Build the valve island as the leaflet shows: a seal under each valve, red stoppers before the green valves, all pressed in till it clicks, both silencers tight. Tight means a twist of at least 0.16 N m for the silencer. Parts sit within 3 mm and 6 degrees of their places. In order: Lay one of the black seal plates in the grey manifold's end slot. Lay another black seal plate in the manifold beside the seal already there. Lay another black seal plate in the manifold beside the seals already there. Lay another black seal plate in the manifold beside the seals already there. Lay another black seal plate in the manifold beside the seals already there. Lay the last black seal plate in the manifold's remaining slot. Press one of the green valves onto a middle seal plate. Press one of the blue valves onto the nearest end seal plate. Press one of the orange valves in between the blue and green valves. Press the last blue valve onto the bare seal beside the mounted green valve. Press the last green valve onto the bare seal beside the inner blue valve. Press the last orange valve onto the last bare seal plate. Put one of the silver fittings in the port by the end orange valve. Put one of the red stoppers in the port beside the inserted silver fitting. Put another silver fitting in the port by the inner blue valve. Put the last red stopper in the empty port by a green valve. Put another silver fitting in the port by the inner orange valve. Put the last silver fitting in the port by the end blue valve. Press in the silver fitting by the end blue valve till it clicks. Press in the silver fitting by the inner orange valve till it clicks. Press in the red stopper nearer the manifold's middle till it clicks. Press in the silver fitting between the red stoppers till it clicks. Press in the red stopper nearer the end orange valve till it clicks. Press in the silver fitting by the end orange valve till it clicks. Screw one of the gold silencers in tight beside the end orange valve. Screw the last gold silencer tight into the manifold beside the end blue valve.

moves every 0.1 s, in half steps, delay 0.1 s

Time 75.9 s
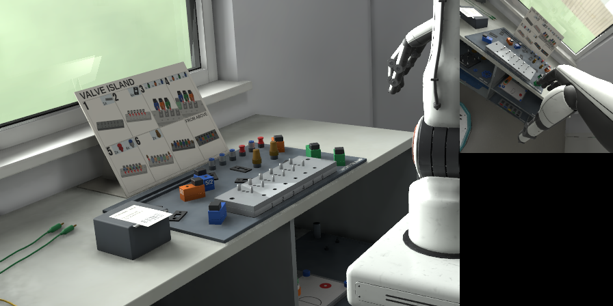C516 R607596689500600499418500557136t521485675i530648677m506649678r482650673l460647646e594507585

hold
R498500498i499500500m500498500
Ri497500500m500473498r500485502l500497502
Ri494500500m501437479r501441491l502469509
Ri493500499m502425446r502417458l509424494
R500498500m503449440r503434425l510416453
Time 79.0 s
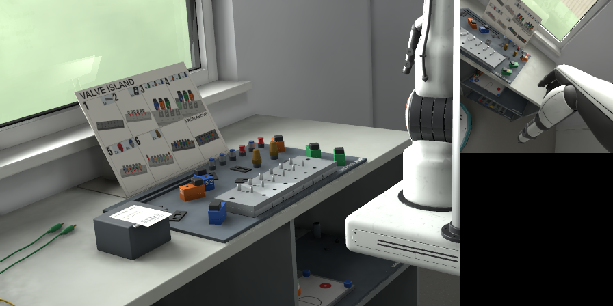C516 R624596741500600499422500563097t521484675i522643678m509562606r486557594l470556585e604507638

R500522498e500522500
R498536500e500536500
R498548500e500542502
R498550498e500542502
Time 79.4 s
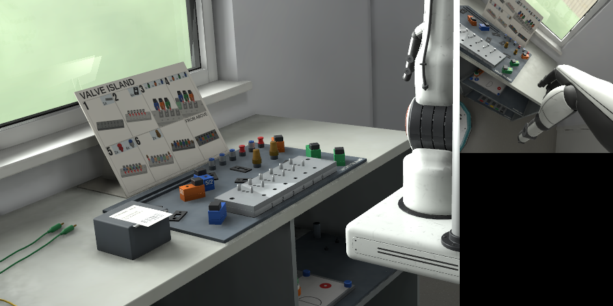C516 R624602741500600499422500563097t521484675i522643678m509562606r486557594l470556585e604511638

R500544498e500542500
R500540500e500542500
R500540500e500542500
R498542498e500542500
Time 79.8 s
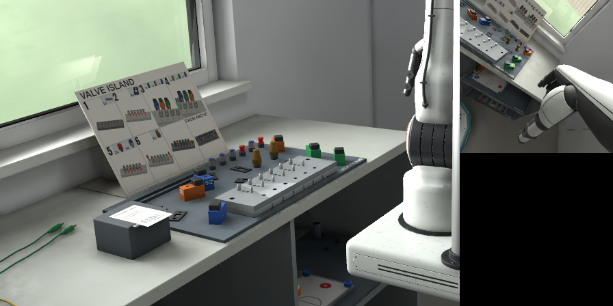C516 R625613741500600499422500562097t521484675i522643678m509562606r486557594l470556585e604520639

R498538498e500540498
R498538498e500540500
R500532500e500540498
R500524500e500538498
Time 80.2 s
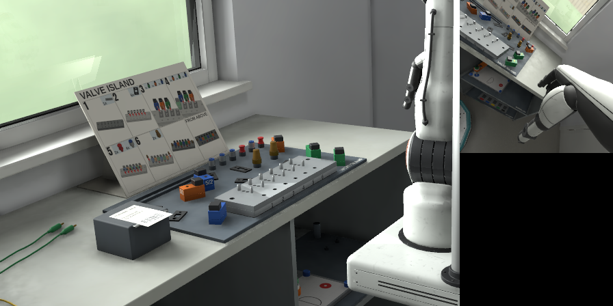C516 R624621741500600499422500562097t521484675i522643678m509562606r486557594l470556585e604529639

hold
hold
hold
R498502498
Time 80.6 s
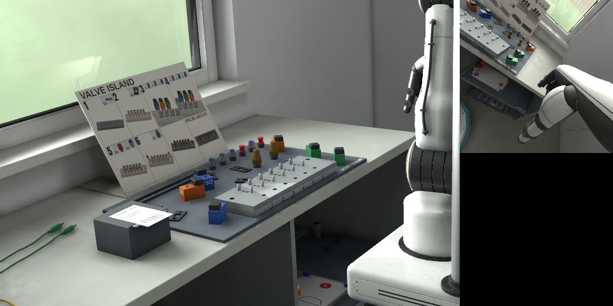C516 R625623741500600499422500563097t521484675i522643678m509562606r486557594l470556585e604534638

hold
R493500497t500503501i500499500
R475502488500496500500t500508501i500493500
R453502478500494500500t500511501i500492499
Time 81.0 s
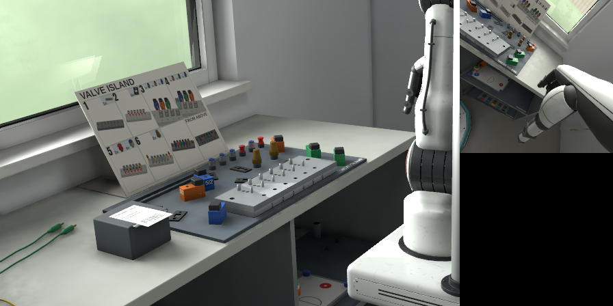C516 R624623741500600499422500562093t522486676i522640679m509562606r486557594l470556585e604534638

R429502468500492500500t500512500i500492499
R411502459500490500500t500512500i500491499
R394504452500486500500t500512500i500488500
R378504445500484502500t500513500i500487500
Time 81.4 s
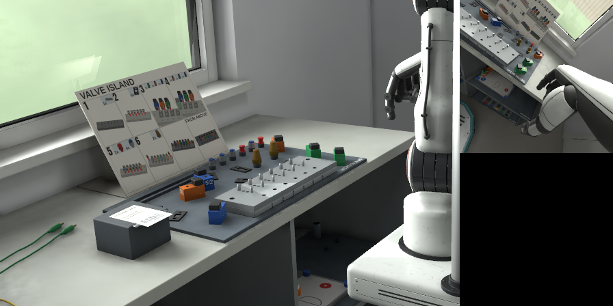C516 R607624734500600499418501557071t522503677i522627678m509562606r486557594l470556585e599533630

R374504442500484502500t500512500i500487498
R369504440500484502500t500511500i500487491
R367504439500484502500t500509496i501488483
R367504441499484504500t500509490i502489482
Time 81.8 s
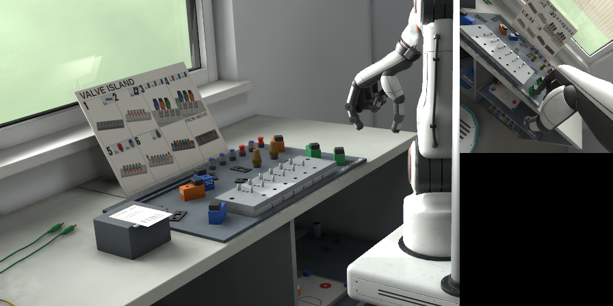C516 R580626721502600500411502546046t522518676i522608671m509562606r486557594l470556585e596534614

R367504441499484504500t501510483i502490489
R367506441499486504500t500505489i500497496
R369504440501488506500t500505490i500497500
R372504442501490506500t501508494i500497500
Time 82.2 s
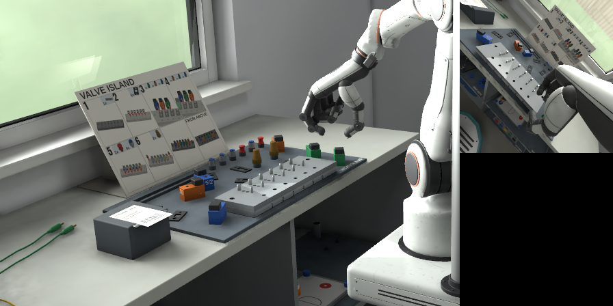C516 R551627708502600499407503536030t522529661i524598656m509562606r486557594l470556585e602536604

R374504442499492506500t500502500i500498499m500500499
R374504444499494506500t500499499i500498499
R374504444t501501498i500498500
R372504442501498506500t501503497
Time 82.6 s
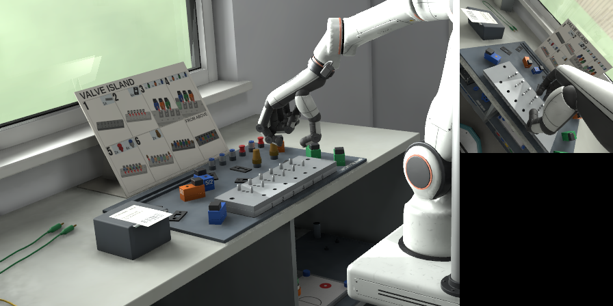C516 R524628696503600499405503531025t523532657i524595656m509562605r486557594l470556585e611536607

R367504441m500500501
R367502441t500504499i500498499
R367504439t501511497i502490496m500500497r500501497l501500497
R367504439t501503500i500500501m500501500r499500500l501500500
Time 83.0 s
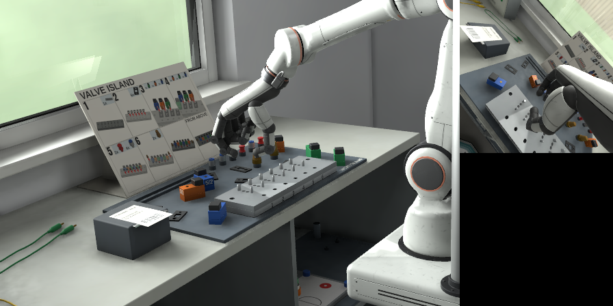C516 R496629683503600500405503530019t524537654i524593656m509561605r486557594l470556585e610534620

R372504442i499503502m500500501r500500501l500500501
R381506446i499505502m500500502
R396512454
R414518461
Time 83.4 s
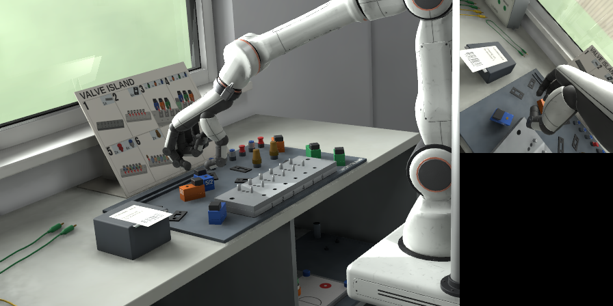C516 R469631671502600500405502530017t524539655i524594657m509562605r486557594l469556585e595533630

R438524473
R460530483
R481522493499500504500
R494508499
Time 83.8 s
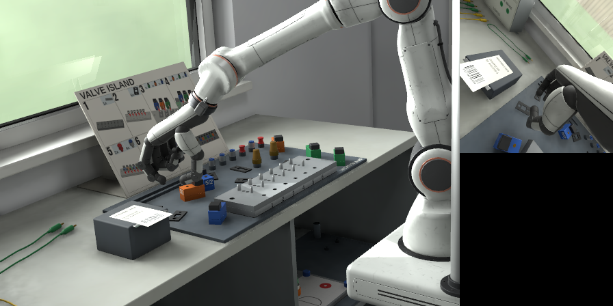C516 R457637665502600500405501530017t524539655i524594657m509562605r486557594l469556585e583534633

hold
hold
R502500502
hold
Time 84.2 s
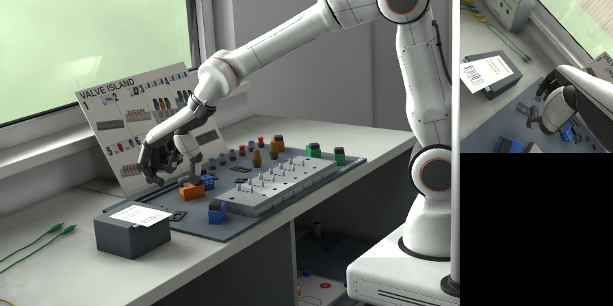C516 R457637665500600500405500530017t524539655i524594657m509562605r486557594l469556585e582535633

hold
R504498501
hold
R502498502
hold
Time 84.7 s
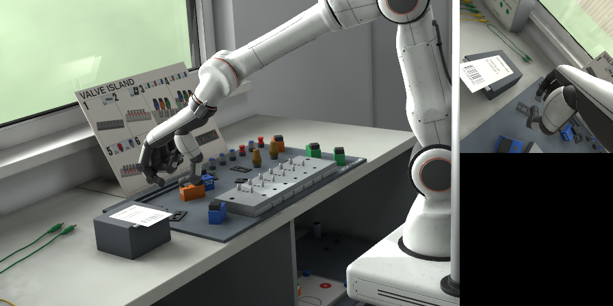C516 R457637666500600500405500530017t524539655i524594657m509562605r486557594l469556585e582535633

hold
R504510499
R508522499
R508538499
R504544501
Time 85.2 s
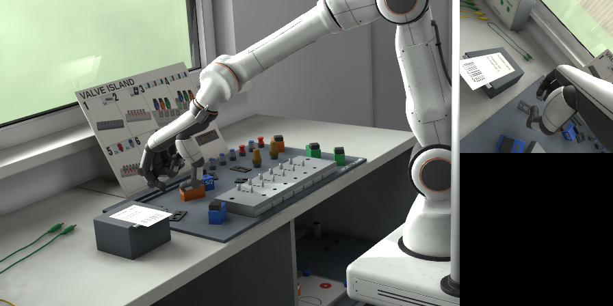C516 R458641665500600500405500530017t524539655i524594657m509562605r486557594l469556585e582535633

R502550502
R502548500
R504542499
R502534500
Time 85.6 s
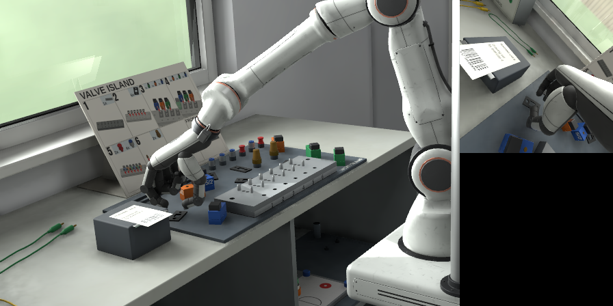C516 R458652665501600500405501530017t524539655i524594657m509562605r486557594l469556585e578536635

R502524502
R502516500
R502506500
hold
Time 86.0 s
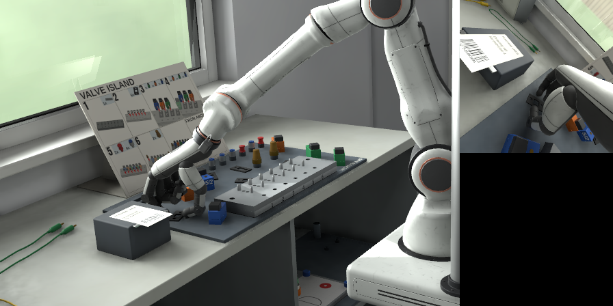C516 R458656665500600500405500530017t524539655i524593656m509562605r486557594l469556585e575536635

R504504499500500500500
Rt500505500i500498501
Rt500508500i500496501
Rt500506500
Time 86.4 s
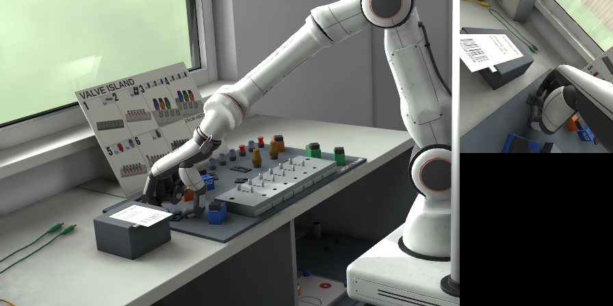C516 R458656665499600500405499530014t524542655i524593656m509562605r486557594l469556585e575536635

Ri501495500
Ri501495500
R506504499i501495500
Rt500497500i500499500
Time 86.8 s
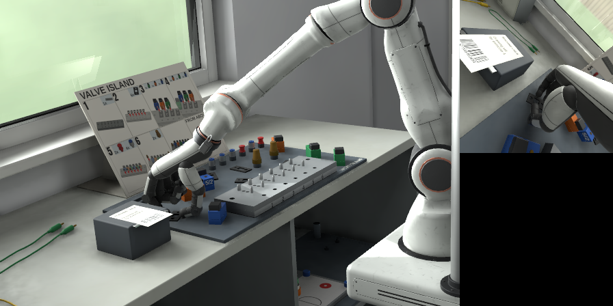C516 R457656665499600500405499530008t525546655i525590656m509562605r486557594l469556585e575536635

Rt500500499i500498499m500500499r500500499l501500499
Rt500504498i500495498m500500496r500500496l501500496
Rt501506498i501494498m500500495r500500496
Rm500500495r500500496l501501496
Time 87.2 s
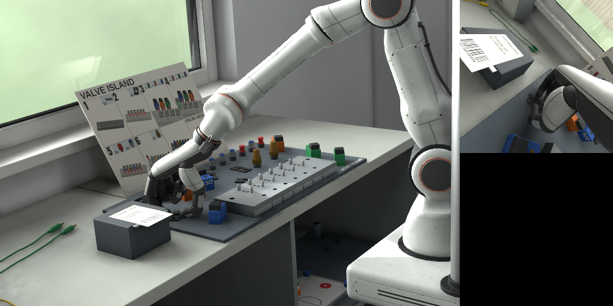C516 R458656665500600500405500530009t524545654i525589656m509562602r486557591l470556582e575536635

Rm500500495r500500496l501501496
Rt500505498m500500496r500500496
Rm500500496r500501496l500501497
Rm500500496r500501496l500501497
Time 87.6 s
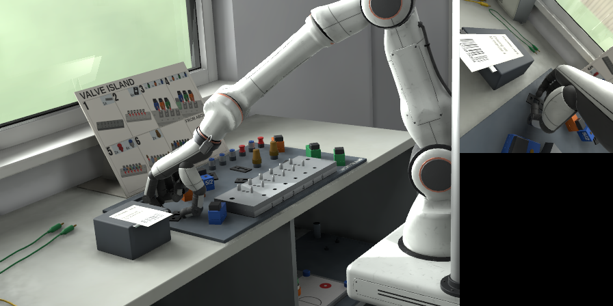C516 R458656665500600500405500530009t525545654i525589656m509562596r486557586l470557578e575536635

Rm500500496r499501496l500501497
Rm500501496r499501496l500501497
R504500499
R504488499m500502498r500502498l500501498
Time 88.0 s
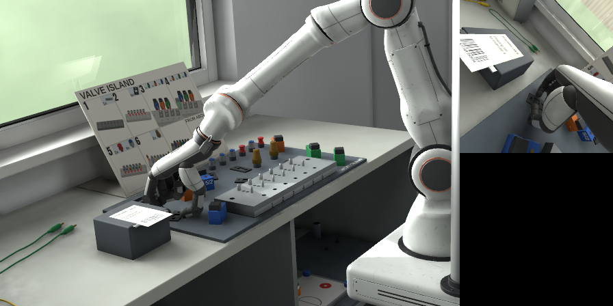C516 R458656665500600500405500530009t525545654i525589656m509562591r486558581l469559574e575536635

R504470499
R507448503500506500500
R511438504500512500500m500500499r499502499
R519444507500524500500
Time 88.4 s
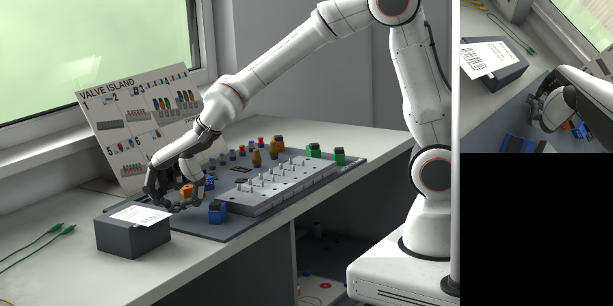C516 R458649666500600500406500533010t525545654i525589656m509564589r486560580l469559572e578536634

R528456509500536498500
R534470510500542498500
R539482511502548498500
R543492514502558498500
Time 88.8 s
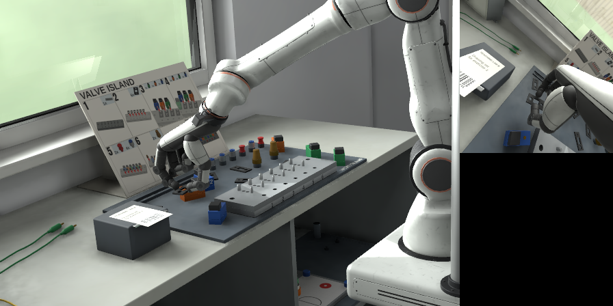C516 R464641667500600499418500557010t524545654i525589656m509564589r485561579l469559572e586534631

R548496518502566500500
R552498519502570498500
R554500519502572498500
R554500519502572498500
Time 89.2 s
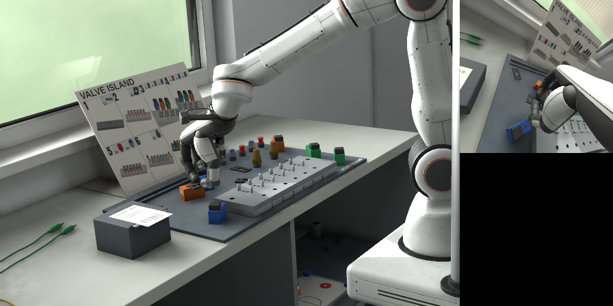C516 R475640671499600500455500589010t524545654i525588656m509564589r485561579l469559572e589534630

R556502518499572496500
R554502519499572496500
R554502517499572496500
R550502515499568496500
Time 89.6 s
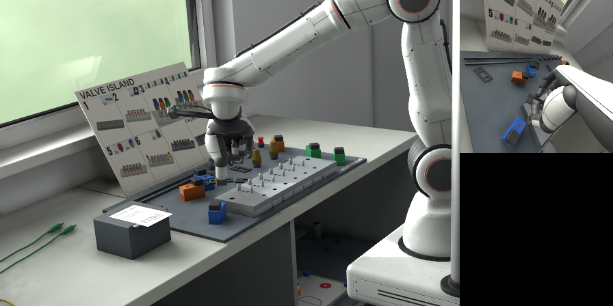C516 R486640675498600500508500600010t524545654i525588656m509564589r485561579l469559572e585534630

R546504516499560494500
R539506515499552494500
R535508512499544496500
R528512507499534496500
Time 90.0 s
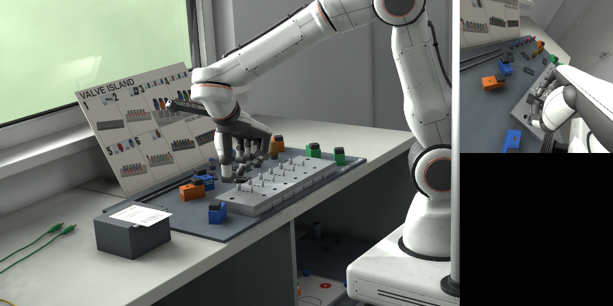C516 R495640678499600500549500587010t524545654i525588656m509564589r485561579l469559572e579535631

R519516507500526498500
R511512504500514498500
hold
hold
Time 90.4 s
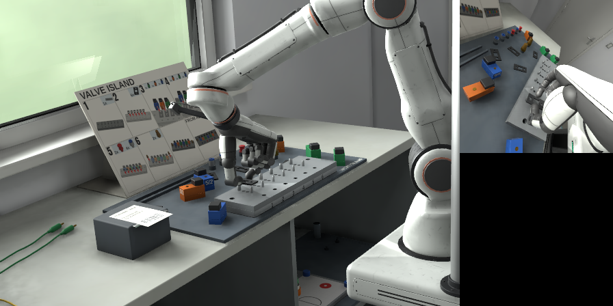C516 R498643680500600501562499579010t524545654i525588656m509564589r485561579l469559572e575536633

hold
R502502502502506500500
R503504504506512501500
R500506502504510501500
R500506500
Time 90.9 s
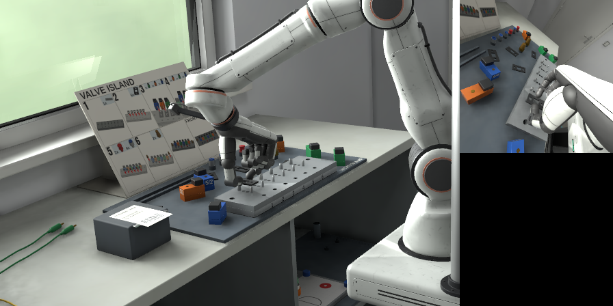C516 R499643680500600503565498576010t524545654i525588656m509564589r485561579l469559572e573537633

R502508502
R502512502
R502512500
R502512500
